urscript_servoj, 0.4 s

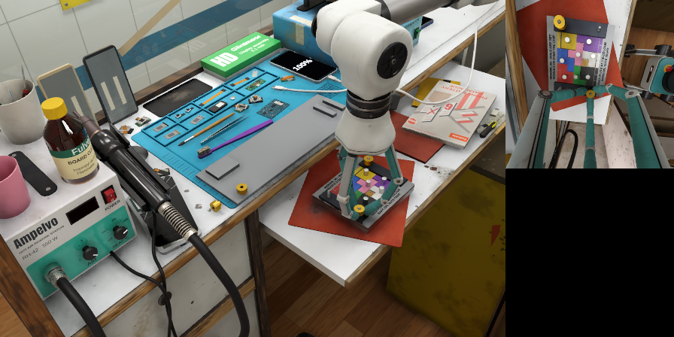R joints 131 26 -98 104 -76 86 99, 548 10 748, 0 0 -100, -92 39 0, 12, tips 0 -12 199, 14 6 200, -9 6 199. Torso joints 77. Base. Camera 235 498 1339, 57 -49 -65, -70 -71 -8
servoj([2.2898, 0.4548, -1.7024, 1.8083, -1.3297, 1.5058, 1.7347])
rq_move(238)
set_thumb([0.000, -0.012, 0.199])
set_index([0.014, 0.006, 0.200])
set_middle([-0.009, 0.006, 0.199])
set_torso([0.077])
set_base([0.000, 0.000, 0.0000])

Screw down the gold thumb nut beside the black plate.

servoj([2.3302, 0.4514, -1.7520, 1.8076, -1.2997, 1.4713, 2.2748])
rq_move(255)
set_thumb([0.000, 0.003, 0.193])
set_index([-0.012, -0.003, 0.189])
set_middle([0.008, -0.008, 0.190])
